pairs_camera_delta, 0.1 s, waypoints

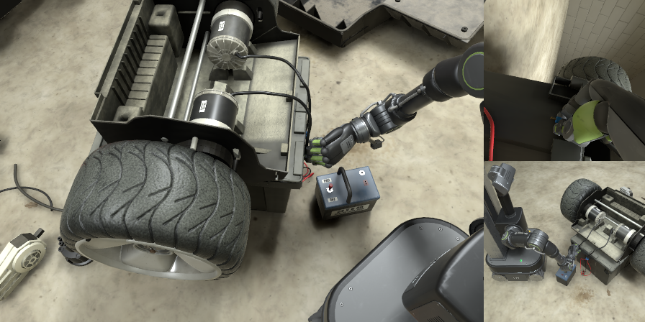R 163 -17 967, -82 0 58, -41 71 -57, 0, tips 15 40 112, 20 57 111, 6 50 66, -12 46 60, -25 44 55. Camera 1119, -10 -47 -88

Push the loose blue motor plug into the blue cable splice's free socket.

position x=+3 y=+1 z=-1 rotation rx=+0.1 ry=+0.2 rz=-0.1 thumb thumb_x=+5 thumb_y=+26 thumb_z=-13 index index_x=+4 index_y=-24 index_z=-12 middle middle_x=+0 middle_y=+0 middle_z=-3 ring ring_x=+0 ring_y=+0 ring_z=-2 little little_x=+0 little_y=+0 little_z=-3
